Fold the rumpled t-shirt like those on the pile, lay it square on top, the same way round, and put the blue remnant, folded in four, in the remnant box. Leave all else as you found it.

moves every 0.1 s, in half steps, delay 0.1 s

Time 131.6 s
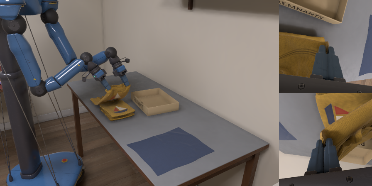C523 R456640599556583499457531585005e359629573 L484640617546588485544463418004e391618655

R524488462496500496500 L524486464496500494500
R524488464496500496500 L522488465494500496500
R522488467496500496500 L522490467494500496500
R520488469496500496500 L520488469496500494500
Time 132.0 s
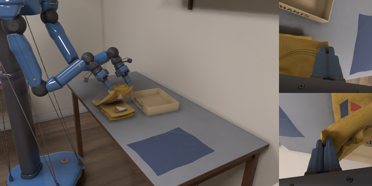C523 R462637591558581496458535584005e361628572 L489638609548586482542459419004e395615652

R518490471496502496500 L518488471
R511494481 L511492481498500498500
R502498494500500498500
hold
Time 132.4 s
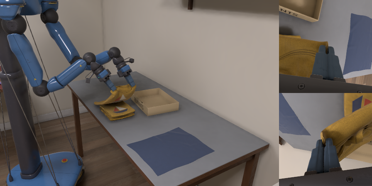C523 R465636586560580494459537583005e362628572 L493636603550584480541457420004e396613650

R498498502
hold
hold
hold
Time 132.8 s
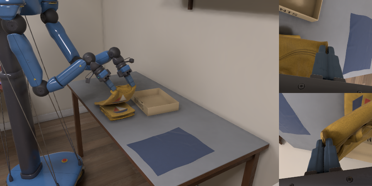C523 R465636586560580494459537583005e362628572 L493636604550584480541457420004e396613650

hold
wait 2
R500500498 L500500498
R505500490 L505500490498500498500
R513498479 L513498481498500496500
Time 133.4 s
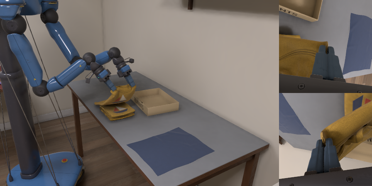C523 R465636585560580494459537583005e362628571 L493636603550584480541456420004e397613649

R516498473 L516498475498500494500
R518498471 L518498471498500494500
R518498471 L518498469498500494500
R516496471 L516496471498500494500
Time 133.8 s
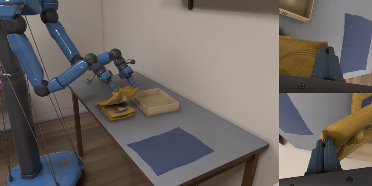C523 R470636579560580494459537583005e365627570 L497636596554582478540453421004e399611646

R514498473 L514498475496500494500
R513498477502500500500 L513498477496500494500
R507498488 L507498486
L502498496
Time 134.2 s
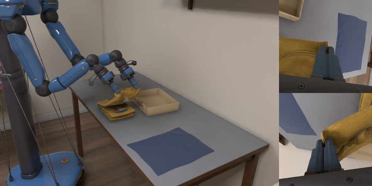C523 R472635574560580495459536584005e367627569 L500635592556579477538450422004e400609644

hold
hold
hold
hold
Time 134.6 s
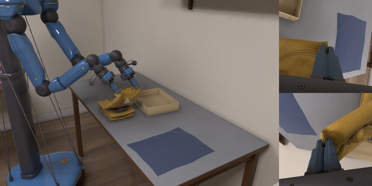C523 R472635574560580495459536584005e367627569 L500635592556579477538450422004e400609644

hold
hold
hold
hold
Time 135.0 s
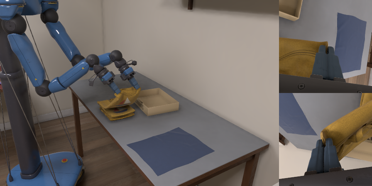C523 R472635574560580495459536584005e367627569 L500635592556579477538450422004e400609644

hold
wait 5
R505498492 L505498492500500498500
R511498483 L511498483498500496500
R515500479 L515500479498500496500
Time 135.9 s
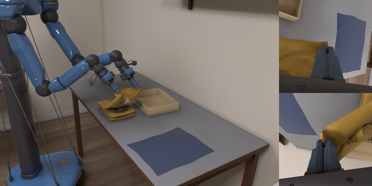C523 R473635573560580495459536584005e368626569 L501635591557579477538450422004e401608643

R517500477 L517500477498500496500
R516498475 L518498475498502494500
R516498475498500500500 L517500477498502494500
R515500479 L515498479496500494500
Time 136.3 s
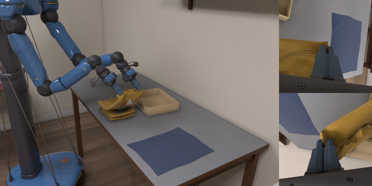C523 R477635568560580495459536584005e371626567 L505636585559577475535447423004e403605641

R511498483 L511498483
R505498490 L505498490
L502498496
hold
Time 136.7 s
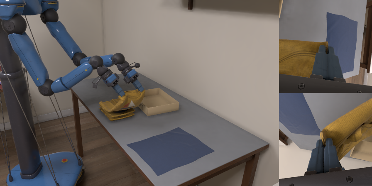C523 R479635565560580494459537583005e373625567 L507635582561575474535445424004e404604640

hold
hold
hold
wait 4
R493500512 L493500512500500502500
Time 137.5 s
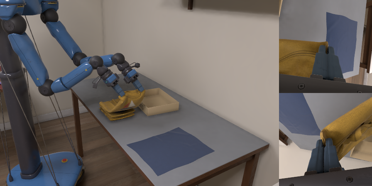C523 R479635565560580494459537583005e373625567 L507635582561575474535445424004e404604640

R486500525500500502500 L486500525500500504500
R482500529 L482500531500500504500
R480500529 L482502531502500506500
R480502531498500502500 L482502531502502506500
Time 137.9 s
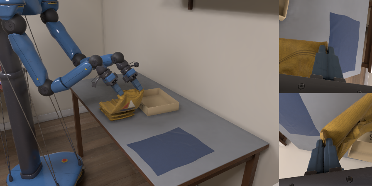C523 R476635570559580494459537583005e370626568 L504636587558577474536447423004e402607643

R480502531 L480502531500502506500
R480502533500500502500 L480502533501500508500
R478504535500500502500 L480504535503500508500
R478506535498502502500 L478506535502500506500
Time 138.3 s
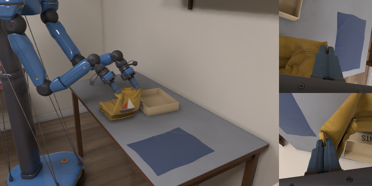C523 R472636577558581493458537583005e368627570 L499636595554580475538450422004e400610647

R476506536496502502500 L476508536500500506500
R476506538 L476508538500502506500
R476508538498500500500 L476508540501502508500
R474512538496502500500 L476510538501500508500
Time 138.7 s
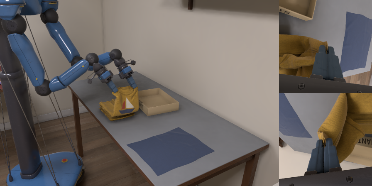C523 R466638586557582491459538583005e364627572 L494638603550583475540452422004e396614652

R474514540496502500500 L476514538500500506500
R476516540496500502500 L476516538498502506500
R476518538494502504500 L476520538496502504500
R476522538492502505500 L478522537496502504500
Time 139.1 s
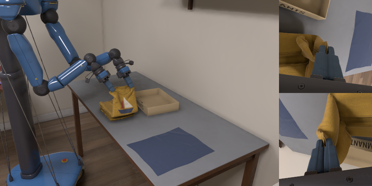C523 R461641594556582488459540582005e361628574 L489641612545585474542454422004e392618657

R476524538492502505500 L478524537496502504500
R476524536494502504500 L476524536494502504500
R478524535494502504500 L476524536494500504500
R478526533494502504500 L478526533494500504500
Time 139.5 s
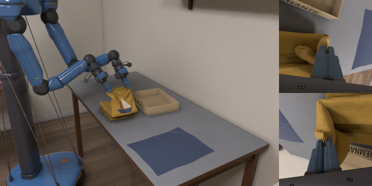C523 R456647602553583482459544580005e360628577 L484647620542586470542452423004e386622662

R478528533494502504500 L480528533494502504500
R478530531494502504500 L480530531494502502500
R480530531494502504500 L482530529494502502500
R482530529494502504500 L482532529494502504500
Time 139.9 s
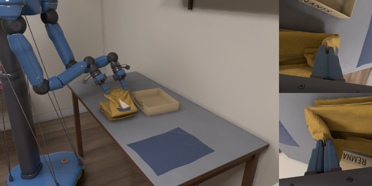C523 R451653610550583477459546579005e360628579 L479653627540585466543450425004e380625666

R484530527494502504500 L482532527494502504500
R484532527494502504500 L484532527494502504500
R484532525494502504500 L484532525492502505500
R483530523494502504500 L483532523492502505500
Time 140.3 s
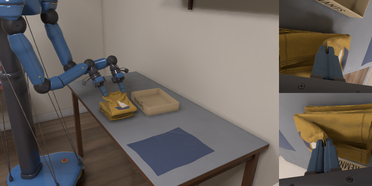C523 R447660616547584472459549577005e360627582 L475661633536585461543448426004e376626670

R485530523496500504500 L485530523492502503500
R487530521496500504500 L487530521492504503500
R487528521 L487530519492504503500
R487528519498500502500 L489528519492502503500
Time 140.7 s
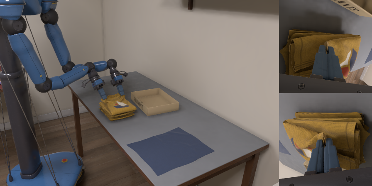C523 R444667621544584469458550576005e361626584 L472668638533583455543444429004e373627672

R487528517496500504500 L489528517492502503500
R489528515 L489528517492502505500
R491524515498500502500 L489524515492502505500
R495514510 L495514508
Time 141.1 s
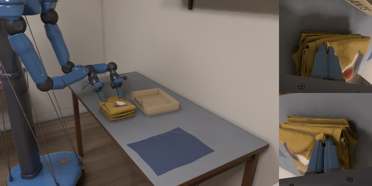C523 R442674624542584467457551575006e362626587 L470674642530581449543441432004e372627673

R498504504500500502500
hold
hold
hold
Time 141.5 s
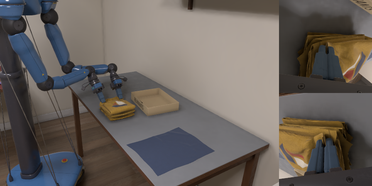C523 R441675625542585466457551574006e362626587 L469675643529580448543441432004e372627674

R498502502 L498500504
R494504506 L496502506
R495504508 L495502508
R495502508500500500490 L494502506
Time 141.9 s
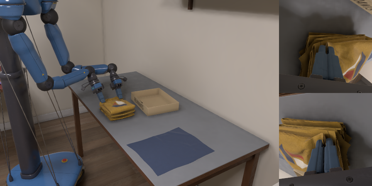C523 R441675626542584466457551574006e362626587 L469675644529580448543441432004e372628674

L496502504
hold
hold
hold
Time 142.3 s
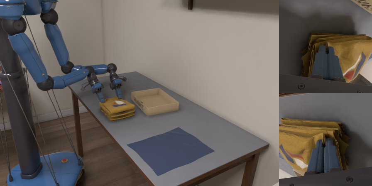C523 R440675627542584466457551574004e362625588 L468676644529580448543441432004e371628674

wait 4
L500500500
R500502502500500500518 L500500500500500500518
R498502504 L498500502
R496500504 L498498504
R496498506502500502500 L496498506
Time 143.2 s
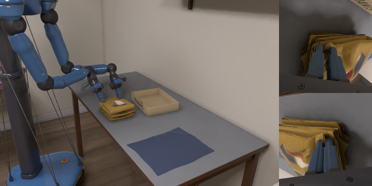C523 R440675627542584466457552574006e362625588 L468675644530580448543440432021e371628674

R498498506 L495502508
hold
R498498504 L497500508
R491490515 L487488523
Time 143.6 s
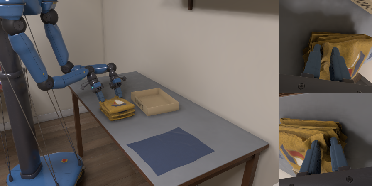C523 R439675628541585466457551575022e362625588 L468674646529580448543440432021e370628674

R483482523 L476476538
R479478521 L474472540504494502500
R477476517 L476474540508488505500
R475476510502496504500 L478476537513484509500
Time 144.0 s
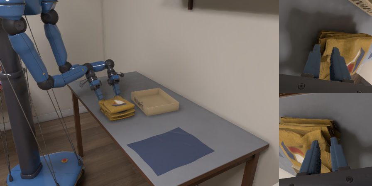C523 R435670633542585467457551575022e361625590 L462669654530583452548444433022e365629675

R472476498505490510500 L480478533517482511500
R473476488505488512500 L478482531517480511500
R475478480505490512500 L476482534517478511500
R478482471505488512500 L472484536515476511500
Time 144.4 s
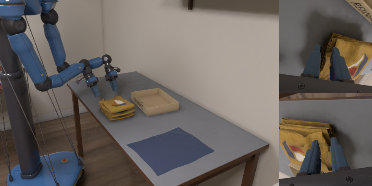C523 R429665631537589473447544573022e358627585 L457665662529590468562456435022e362629675

R484486465505488510500 L470488534513474509500
R489490457505488508500 L468490532508470507500
R493494450506486506500 L466492530506468508500
R495496448506486506500 L464496530505470508500
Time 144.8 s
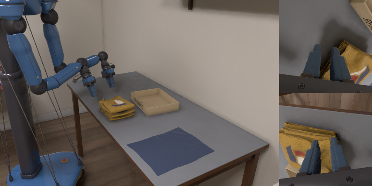C523 R426662621534592481437537568022e353629577 L450662670529594481578465448022e357630674

R497496450504488506500 L466496530504470506500
R497496450504488506500 L466496530506470506500
R497498450504488506500 L466496530506470508500
R497498452504488506500 L466498528505472508500
